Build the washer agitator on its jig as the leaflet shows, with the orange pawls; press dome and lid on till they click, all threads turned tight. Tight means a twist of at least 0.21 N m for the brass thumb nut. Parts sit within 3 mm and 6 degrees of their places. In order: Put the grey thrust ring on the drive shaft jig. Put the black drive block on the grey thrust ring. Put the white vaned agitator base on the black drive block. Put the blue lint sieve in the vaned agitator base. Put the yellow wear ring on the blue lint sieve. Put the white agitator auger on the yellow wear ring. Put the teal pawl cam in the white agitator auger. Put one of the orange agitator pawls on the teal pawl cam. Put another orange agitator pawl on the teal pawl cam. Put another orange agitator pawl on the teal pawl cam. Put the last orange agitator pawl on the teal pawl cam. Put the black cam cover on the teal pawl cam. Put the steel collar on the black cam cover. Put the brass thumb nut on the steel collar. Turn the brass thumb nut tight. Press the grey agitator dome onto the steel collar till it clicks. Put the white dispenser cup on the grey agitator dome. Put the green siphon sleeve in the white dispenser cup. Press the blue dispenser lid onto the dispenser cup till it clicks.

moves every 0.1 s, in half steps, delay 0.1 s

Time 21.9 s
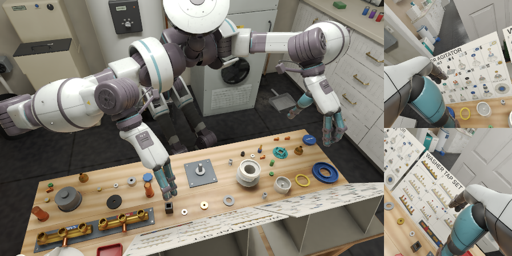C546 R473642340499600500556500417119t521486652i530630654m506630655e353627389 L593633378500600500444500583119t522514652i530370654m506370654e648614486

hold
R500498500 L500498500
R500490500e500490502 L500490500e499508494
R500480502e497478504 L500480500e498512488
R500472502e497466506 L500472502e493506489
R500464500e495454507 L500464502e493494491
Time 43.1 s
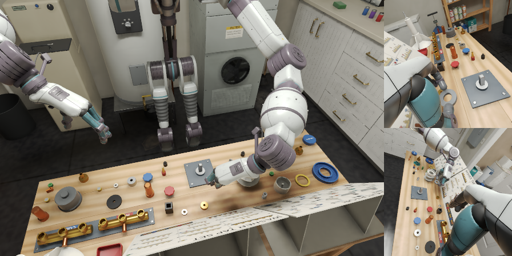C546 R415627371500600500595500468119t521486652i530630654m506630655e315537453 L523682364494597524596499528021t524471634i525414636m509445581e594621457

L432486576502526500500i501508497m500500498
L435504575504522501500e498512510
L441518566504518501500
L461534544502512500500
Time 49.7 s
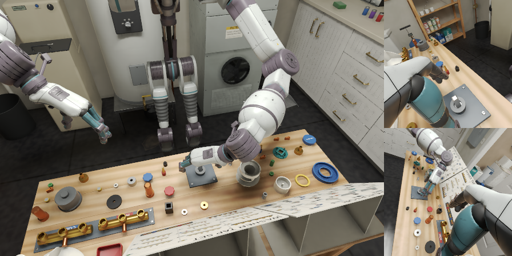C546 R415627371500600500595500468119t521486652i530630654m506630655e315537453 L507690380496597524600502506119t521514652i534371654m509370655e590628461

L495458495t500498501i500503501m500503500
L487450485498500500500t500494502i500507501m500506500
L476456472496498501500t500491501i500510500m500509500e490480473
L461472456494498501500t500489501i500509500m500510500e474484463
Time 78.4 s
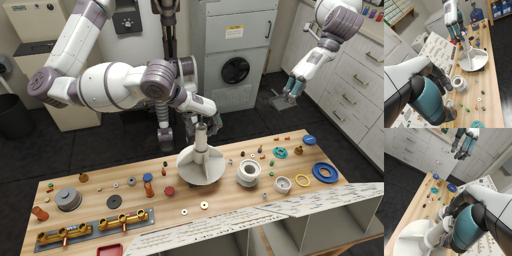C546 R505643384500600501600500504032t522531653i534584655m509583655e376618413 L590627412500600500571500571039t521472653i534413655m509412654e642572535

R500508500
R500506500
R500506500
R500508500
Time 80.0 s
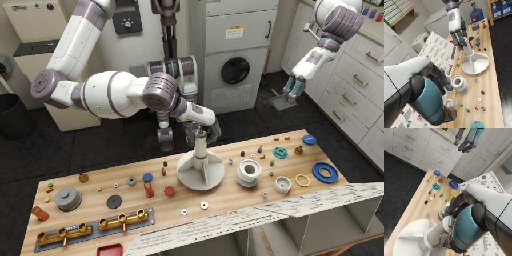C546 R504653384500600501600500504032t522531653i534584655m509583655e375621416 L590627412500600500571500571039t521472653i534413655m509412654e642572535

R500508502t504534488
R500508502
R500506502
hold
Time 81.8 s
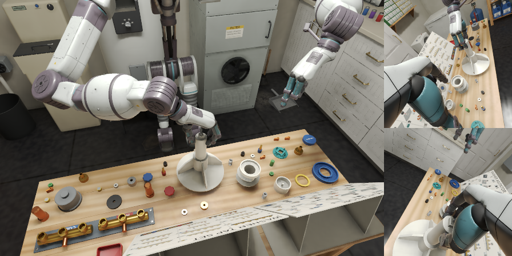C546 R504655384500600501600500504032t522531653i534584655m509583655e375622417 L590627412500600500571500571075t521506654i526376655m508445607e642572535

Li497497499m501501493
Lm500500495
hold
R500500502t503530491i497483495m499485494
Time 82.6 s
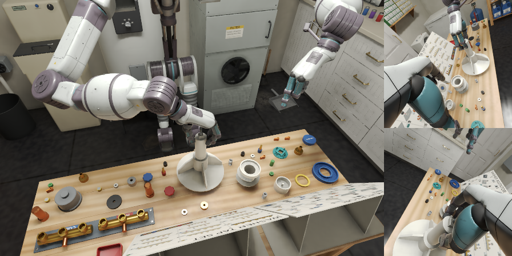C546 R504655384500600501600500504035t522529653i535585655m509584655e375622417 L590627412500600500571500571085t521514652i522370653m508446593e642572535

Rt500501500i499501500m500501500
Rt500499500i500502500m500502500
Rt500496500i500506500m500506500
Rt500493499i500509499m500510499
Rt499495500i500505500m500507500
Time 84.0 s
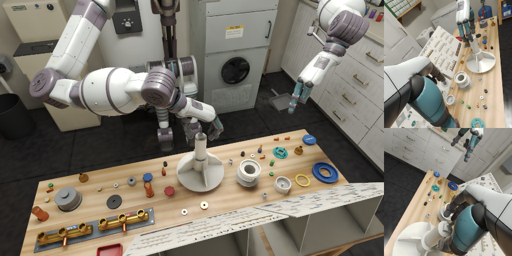C546 R504645384500600501600500504049t521523653i534593655m509593655e376618413 L597632408496600504560500580081t521511653i522373654m508446593e642575534

R500438500 L538546478504464509500
R496436499 L535544482504464509500
R470444495502502500500 L535542482504464509500
R432458490502506500500 L533540481502464511500
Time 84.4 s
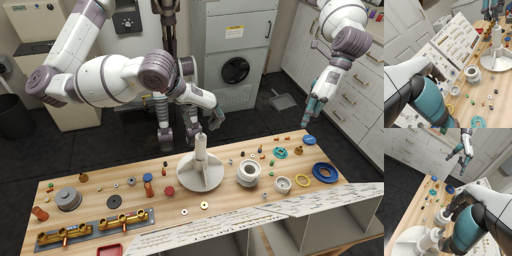C546 R504632384500600501600500504049t521523653i534593655m509593655e375612410 L604641403487599506537499593081t521511653i522373654m508446593e642577534

R404474487500510500500 L531540483502464511500
R395482485500510500500 L526536486502466511500
R395490485502512500500 L526536486500466510500
R397492484501514502500 L528538486500464510500
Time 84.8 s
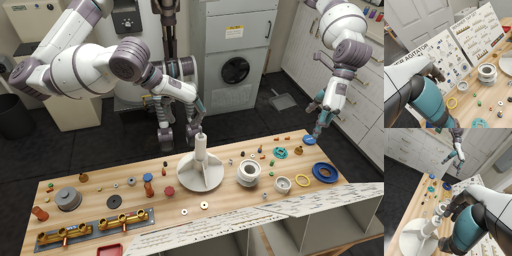C546 R484626381501600501600499497049t521523653i534593655m509593655e356607418 L611650399477597503512500599081t521511653i522373654m508446593e641579535

R397494484500514502500 L530540487500464510500
R397496484500514500500 L530540487500464510500
R395498485500516500500e416456560 L526538486498466510500
R395498485500516502500e420450561 L526536488495466511500
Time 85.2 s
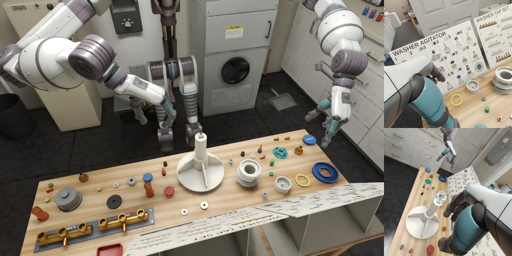C546 R462625378501600501599500486049t521523653i534593655m509593655e338600431 L617658396469595496486499599081t521511653i522373654m508446593e641581535

R395498483500514502500 L526538488495464511500
R397500486502514500500 L528538488496464509500
R397502484502514500500 L528542488496464509500
R397504484500512500500 L528540486494464509500
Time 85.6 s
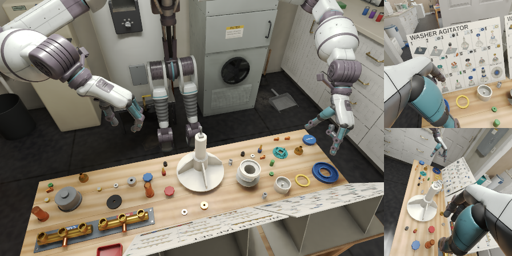C546 R439625375500600501597500476049t521523653i534593655m509593655e322589445 L622666393464592485461500592081t521511653i522373654m508446593e640585535

R403506483500510502500 L526544488494464509500e494524501
R413506485500508502500 L528544488494464509500
R435508489500506500500 L530546485492464508500
R457508492500504500500 L530550485492464508500
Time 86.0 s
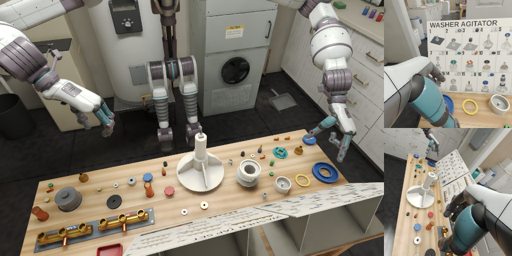C546 R419626372500600500595500469049t521523653i534593655m509593655e314578456 L628675390462588471438500579081t521511653i522373654m508446593e638592535

R479508495 L530558485492464506500
R492504498 L533560481490464506500
L528564484490468506500
L524566487493474502500
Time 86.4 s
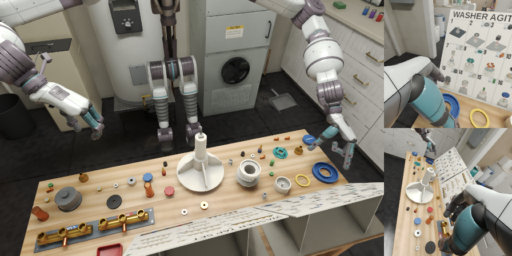C546 R415627371500600500595500468049t521523653i534593655m509593655e313576458 L634685386465584458422499563081t521511653i522373654m508446593e634603535

L514558493496482501500
L505544497
L500524498
hold
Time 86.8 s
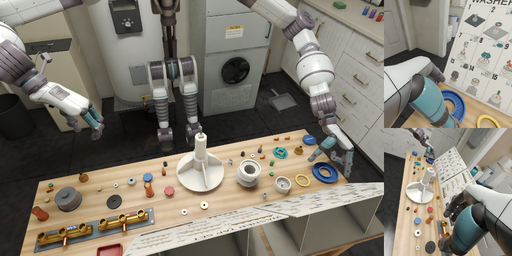C546 R415627371500600500595500468049t521523653i534593655m509593655e313576458 L638698384469582451415499553081t521511653i522373654m508446593e627617534

L500502500
hold
hold
hold
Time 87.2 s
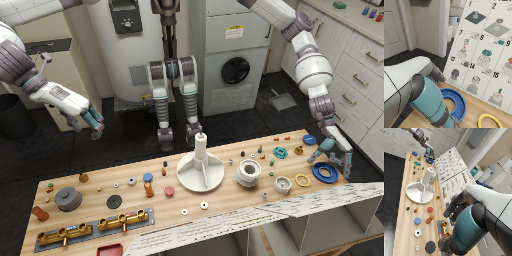C546 R415627371500600500595500468049t521523653i534593655m509593655e313576458 L638698384470582451415500553081t521511653i522373654m508446593e627617534

L504508501
L506516501
L504522501
L502524500
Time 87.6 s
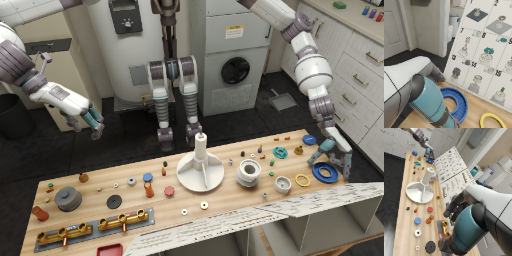C546 R415627371500600500595500468049t521523653i534593655m509593655e313576458 L639701384470582451415500553081t521511653i522373654m508446593e626619533

L500522500
L500518500
L500510500
L500504500
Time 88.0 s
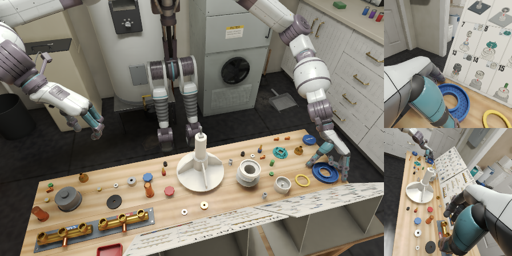C546 R415627371500600500595500468049t521523653i534593655m509593655e313576458 L639705384470582451415500553081t521511653i522373654m508446593e625621533

hold
Lt500498500i500505501
Lt500494500i500509501
hold
Lt500494500i500505500
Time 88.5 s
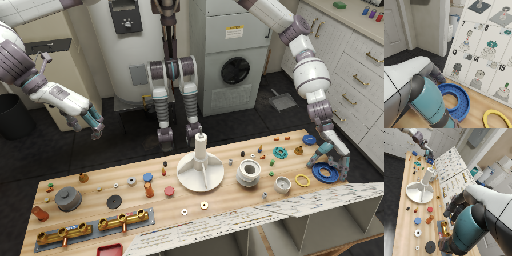C546 R415627371500600500595500468049t521523653i534593655m509593655e313576458 L639705384470582451415500553072t522506653i522381655m508446593e624621532

Lt500494500i500505500
Lt500494500i500505500
Lt500494500i500505500
Lt500497500i500503500
Lt500491501i500508501m500500497
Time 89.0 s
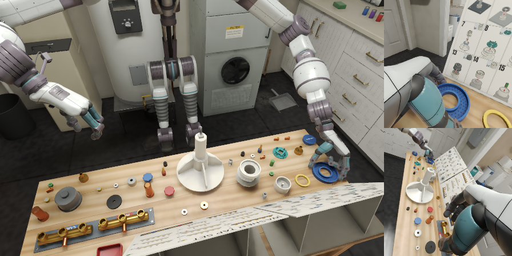C546 R415627371500600500595500468049t521523653i534593655m509593655e313576458 L639705384470582451415500553065t522500653i522385654m508446593e624621532

Lt500486501i500513501m501501496
Lt500484501i501515501
Lt500483501i501517501m500500496
Lm500500496
Lm500500496
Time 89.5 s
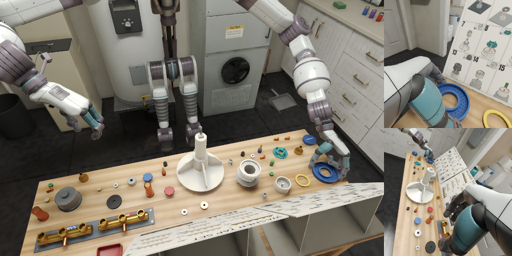C546 R415627371500600500595500468049t521523653i534593655m509593655e313576458 L639705384470582451415500553063t522499653i522386655m509446588e624621532

Lm500500496
hold
Lm500500496
L500500500e504494499
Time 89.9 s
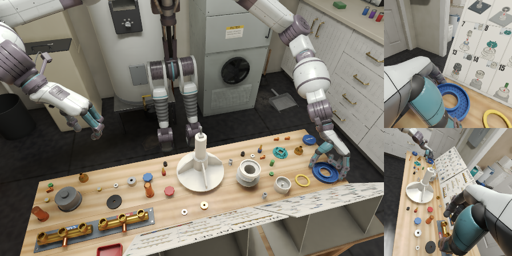C546 R415627371500600500595500468049t521523653i534593655m509593655e313576458 L639705384470582451415500553063t522499653i522386655m509446583e624621532

L500488500m500499497e508488500
L498474500e511482505
L492460498500502500500
L482454500500506500500m500499498
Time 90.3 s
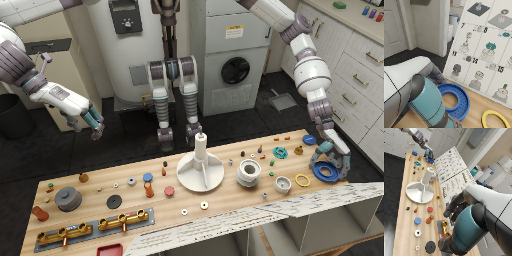C546 R415627371500600500595500468049t521523653i534593655m509593655e313576458 L638701384470582451415500553063t521499653i522386655m509445580e627618533

L457446498500512500500
L438438500500516500500
L424434498500520500500
L418434499500524500500
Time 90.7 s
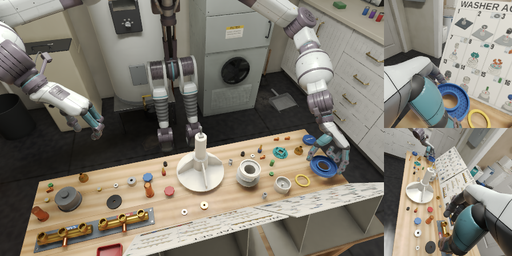C546 R415627371500600500595500468049t521523653i534593655m509593655e313576458 L628689384466582454420500560063t521499653i522386655m509445578e631610535

L414434498500528502500
L412436498501530502500e525446490
L412436498502532500500
L412436498500534500500
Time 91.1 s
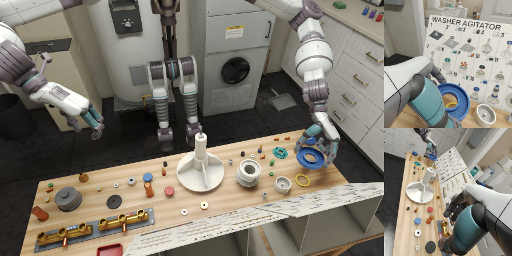C546 R415627371500600500595500468049t521523653i534593655m509593655e313576458 L609675384458582462433501574063t521499653i522386655m509445578e635601534

L412436498500536502500
L412436498501536502500
L411438495501538502500
L409440495500538502500
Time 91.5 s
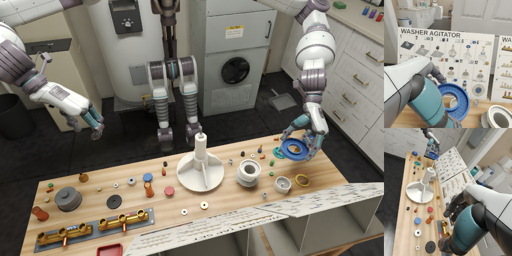C546 R415627371500600500595500468049t521523653i534593655m509593655e313576458 L590662384450582474454500589063t521499653i522386655m509445578e637595529

L409440495500538502500
L406440496500538502500
L406442496500538502500
L404444496501538502500
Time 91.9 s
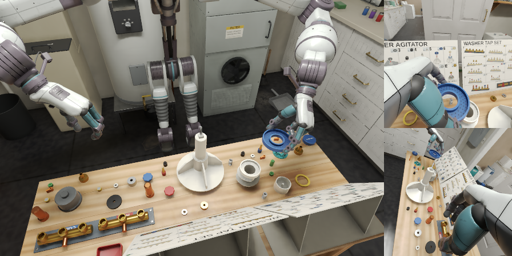C546 R415627371500600500595500468049t521523653i534593655m509593655e313576458 L573651384445582486476501597063t521499653i522386655m509445578e637594524

L403444493501538502500e490512440
L403444493500538502500
L402446495500536500500
L400450495500534500500
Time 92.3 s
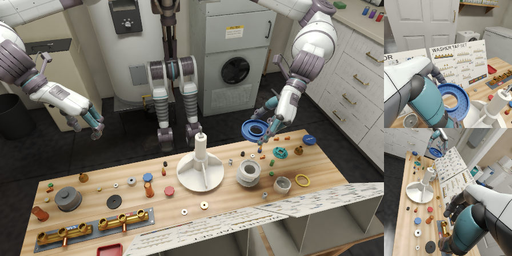C546 R415627371500600500595500468049t521523653i534593655m509593655e313576458 L550638384443582503506500600063t521499653i522386655m509445578e634598509

L399450494500532502500
L398454496501530502500
L398462496502528500500e466516418
L396470496500526500500e462514419
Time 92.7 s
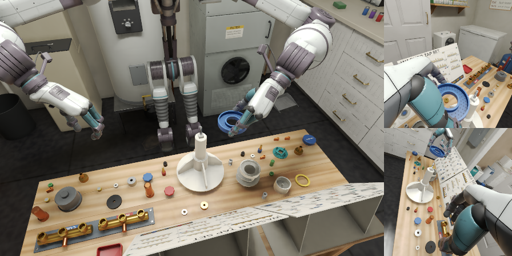C546 R415627371500600500595500468049t521523653i534593655m509593655e313576458 L528628384445582516529500596063t521499653i522386655m509445578e628602492

L398490496500522500500e458520426
L410512499500518500500e459528439
L442536501500512502500e471530466
L476550498500508502500
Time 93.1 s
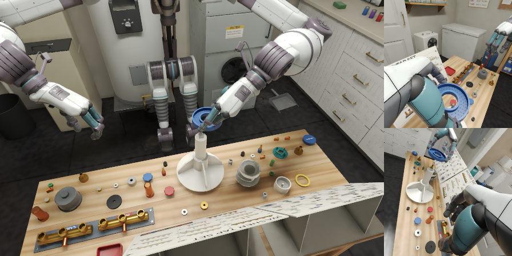C546 R415627371500600501595500468049t521523653i534593655m509593655e313576458 L508628383449582525543500590063t521499653i522386655m509445578e620608479

L496554499
R502498500 L502552500
L502546500
L500536500
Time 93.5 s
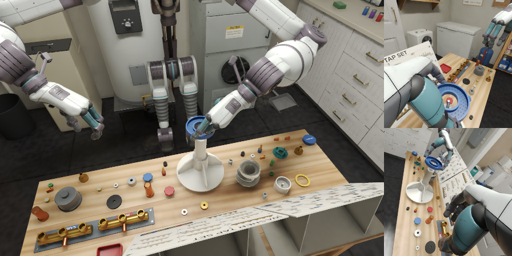C546 R415627371500600500595500468049t521523653i534593655m509593655e313576458 L507639383449582526546500589063t521499653i522386655m509445578e618612480

L498522500
hold
hold
hold
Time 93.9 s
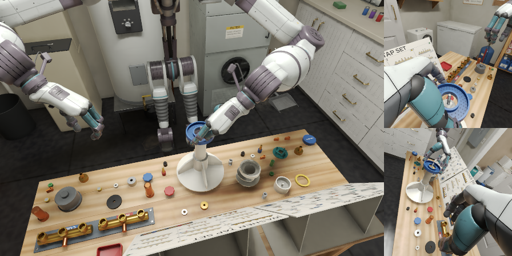C546 R415627371500600500595500468049t521523653i534593655m509593655e313576458 L507643383449582526545500589063t521499653i522386655m509445578e617613481

L503508503
L505516503
L503520503502500500500
L502516500
L500516500
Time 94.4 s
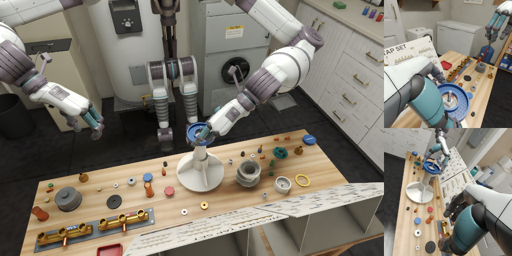C546 R415627371500600500595500468049t521523653i534593655m509593655e313576458 L507646384449582527545500589063t521499653i522386655m509445578e617615482

L500516500
L500516500
L500518500
L500530500
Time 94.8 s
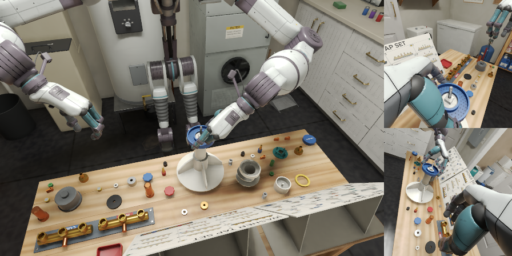C546 R415627371500600500595500468049t521523653i534593655m509593655e313576458 L507649384449582527545499589063t521499653i522386655m509445578e616616483

L500542500
L500550500
L500552500
L500552500e492514506
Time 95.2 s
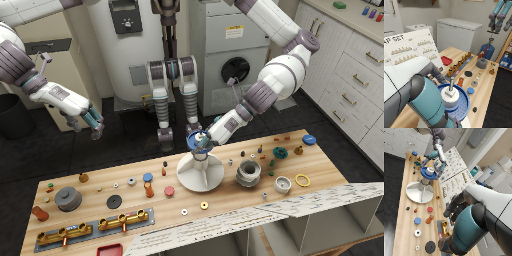C546 R415627371500600500595500468049t521523653i534593655m509593655e313576458 L507657384449581527545499589063t521499653i522386655m509445578e615619484

L500550500e492512506
L500540500e494512507
L500532500e495510505
L500524500
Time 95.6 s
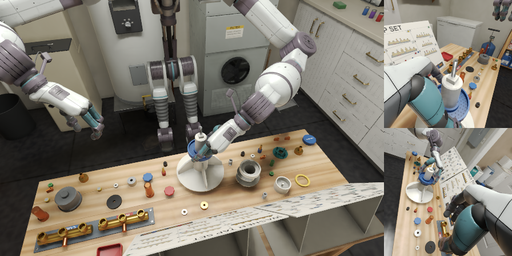C546 R415627371500600500595500468049t521523653i534593655m509593655e313576458 L507667384449581527546499589063t521499653i522386655m509445578e613622485

L500514500
L500514500
L500512500
L500512500
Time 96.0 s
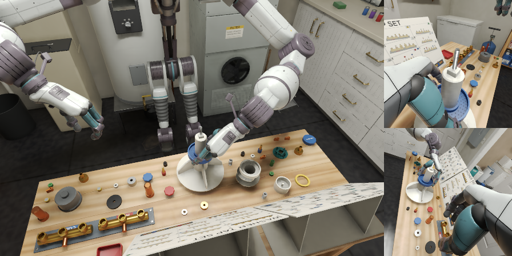C546 R415627371500600500595500468049t521523653i534593655m509593655e313576458 L507672384449582527545499589063t521499653i522386655m509445578e612624486

L500512500
hold
hold
hold
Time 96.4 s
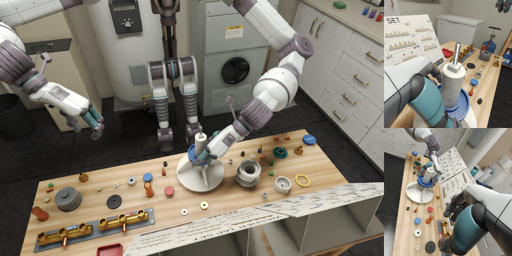C546 R415627371500600500595500468049t521523653i534593655m509593655e313576458 L507674384449582527545499589063t521499653i522386655m509445578e612624486

Lt500492501i500508501
Lt501500500i500501500
Lt500501500i500499500
hold
Lt500501500i500499500
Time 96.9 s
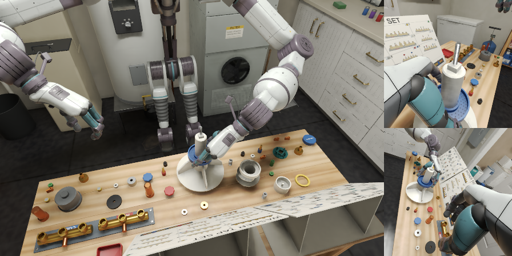C546 R415627371500600500595500468049t521523653i534593655m509593655e313576458 L507674384449582527545499589066t522501653i522384654m509445578e612624486

Li500499500
Lt500504500i500495500m500500501
Lt500505500i500494500m500501507
Lm500502509
Lm500502509
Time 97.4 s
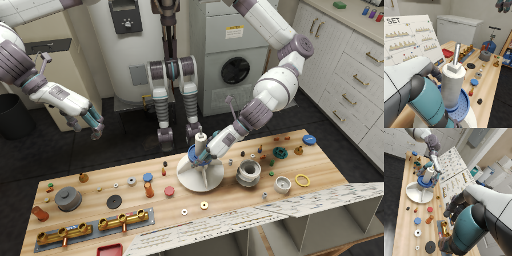C546 R415627371500600500595500468049t521523653i534593655m509593655e313576458 L507674384449582527545499589073t521505653i521378654m509445582e612624486

Lm500500507
Lm500499505
L505492497m500499504
L514478491
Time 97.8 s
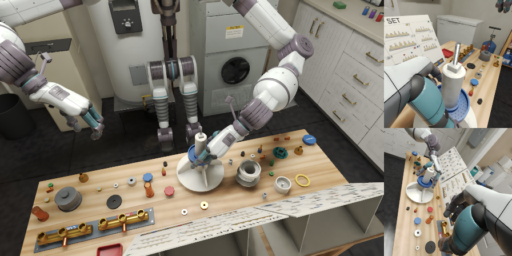C546 R415627371500600500595500468049t521523653i534593655m509593655e313576458 L507674384449582527545499589075t521507653i521378654m509446591e612624486

L524462487
L530452485t500499500
L533450483
L535448484
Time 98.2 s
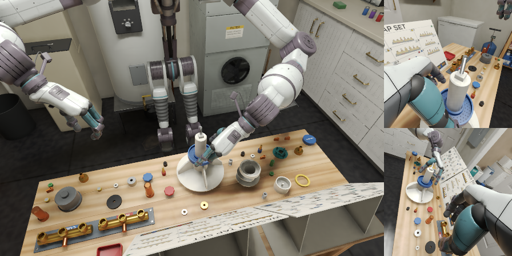C546 R415627371500600500595500468049t521523653i534593655m509593655e313576458 L512667381449582526545500589075t521506653i521378654m509446593e614621485

L543452484500496500500t500496500i500505500
L557462485500492500500t500493500i500508500
L577482488500486500500t500490500i500510500e530474528
L597508490500476500500t500489500i500510500e536476548
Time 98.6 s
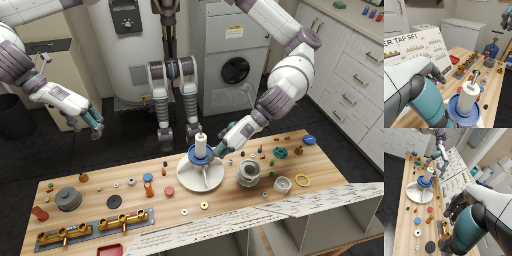C546 R415627371500600500595500468049t521523653i534593655m509593655e313576458 L523656377448582524542500591065t522501653i522384655m509446593e620614488

L606528496500468500500t500489500i500511500e534482564
L605534498500464502500t500490496i500511494e531484569
L601536499500462500500t501489489i501511488
L594540502500462500500i501504492
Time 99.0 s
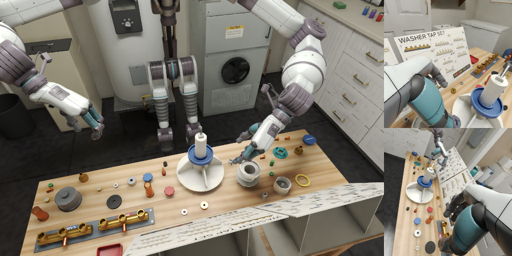C546 R415627371500600500595500468049t521523653i534593655m509593655e313576458 L545661376443581511519500598044t522487651i522399651m509446593e627610501

L588538502500460500500t499500498i501502494
L586536500498460500500t500500498
L584536502499460498500t501496493i501505493
L582540503500460498500t502497494i501501497
